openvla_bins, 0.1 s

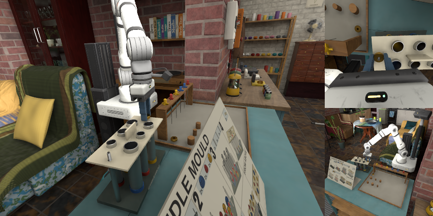R -59 26 576, 5 92 38, -25 38 -89, 28. Base. Camera 416, -5 -92 -39

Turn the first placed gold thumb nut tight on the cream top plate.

128 128 128 129 147 134 38 128 128 128
